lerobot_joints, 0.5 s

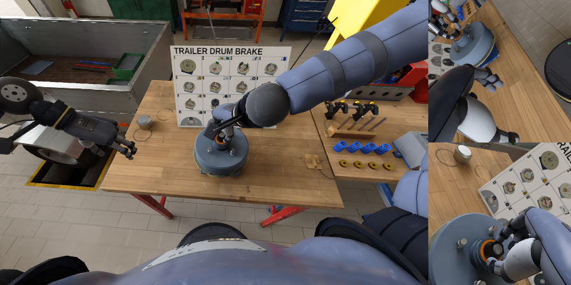R joints 126 34 -125 139 58 -55 93, 402 -70 1009, 0 0 -100, 92 40 0, 13, tips 16 27 124, 15 67 126, 6 43 74, -10 41 66, -21 39 60. L joints 104 74 -109 116 125 -67 -68, 389 249 988, 0 0 -100, 17 99 0, 75, tips 15 -2 124, 24 -92 125, 6 -92 125, -10 -40 66, -21 -39 60. Torso joints 695. Base. Head -7 56. Camera 120 -10 1394, 55 -7 -83, -13 -99 0
{"right_j1.pos": 126.3, "right_j2.pos": 34.3, "right_j3.pos": -124.9, "right_j4.pos": 139.1, "right_j5.pos": 58.3, "right_j6.pos": -54.5, "right_j7.pos": 93.0, "right_grip.pos": 14, "right_thumb_x.pos": 15.6, "right_thumb_y.pos": 27.0, "right_thumb_z.pos": 124.1, "right_index_x.pos": 15.2, "right_index_y.pos": 66.8, "right_index_z.pos": 125.8, "right_middle_x.pos": 6.1, "right_middle_y.pos": 43.1, "right_middle_z.pos": 73.9, "right_ring_x.pos": -9.6, "right_ring_y.pos": 40.5, "right_ring_z.pos": 66.0, "right_little_x.pos": -21.0, "right_little_y.pos": 38.9, "right_little_z.pos": 59.6, "left_j1.pos": 104.1, "left_j2.pos": 74.2, "left_j3.pos": -108.6, "left_j4.pos": 116.0, "left_j5.pos": 125.3, "left_j6.pos": -66.6, "left_j7.pos": -67.8, "left_grip.pos": 78, "left_thumb_x.pos": 14.9, "left_thumb_y.pos": -1.6, "left_thumb_z.pos": 124.4, "left_index_x.pos": 23.9, "left_index_y.pos": -91.8, "left_index_z.pos": 125.3, "left_middle_x.pos": 6.4, "left_middle_y.pos": -91.9, "left_middle_z.pos": 125.4, "left_ring_x.pos": -9.9, "left_ring_y.pos": -39.8, "left_ring_z.pos": 65.9, "left_little_x.pos": -21.5, "left_little_y.pos": -38.7, "left_little_z.pos": 59.7, "t1.pos": 694.8, "forward.pos": 0.0, "left.pos": 0.0, "turn_left.pos": 0.0, "pan.pos": -7.2, "tilt.pos": 56.1}

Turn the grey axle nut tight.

{"right_j1.pos": 125.0, "right_j2.pos": 25.1, "right_j3.pos": -120.2, "right_j4.pos": 137.7, "right_j5.pos": 65.1, "right_j6.pos": -71.6, "right_j7.pos": 117.7, "right_grip.pos": 0, "right_thumb_x.pos": 15.8, "right_thumb_y.pos": 38.0, "right_thumb_z.pos": 122.2, "right_index_x.pos": 17.3, "right_index_y.pos": 51.3, "right_index_z.pos": 122.4, "right_middle_x.pos": 6.1, "right_middle_y.pos": 43.3, "right_middle_z.pos": 73.1, "right_ring_x.pos": -9.6, "right_ring_y.pos": 40.5, "right_ring_z.pos": 65.5, "right_little_x.pos": -21.6, "right_little_y.pos": 38.6, "right_little_z.pos": 59.1, "left_j1.pos": 104.3, "left_j2.pos": 74.3, "left_j3.pos": -108.5, "left_j4.pos": 115.9, "left_j5.pos": 125.4, "left_j6.pos": -66.8, "left_j7.pos": -67.8, "left_grip.pos": 78, "left_thumb_x.pos": 14.8, "left_thumb_y.pos": -1.2, "left_thumb_z.pos": 123.9, "left_index_x.pos": 24.0, "left_index_y.pos": -91.9, "left_index_z.pos": 125.2, "left_middle_x.pos": 6.2, "left_middle_y.pos": -92.3, "left_middle_z.pos": 125.3, "left_ring_x.pos": -10.0, "left_ring_y.pos": -39.9, "left_ring_z.pos": 65.5, "left_little_x.pos": -21.1, "left_little_y.pos": -39.1, "left_little_z.pos": 59.3, "t1.pos": 693.4, "forward.pos": -0.1, "left.pos": 0.0, "turn_left.pos": 0.0, "pan.pos": -7.1, "tilt.pos": 56.1}
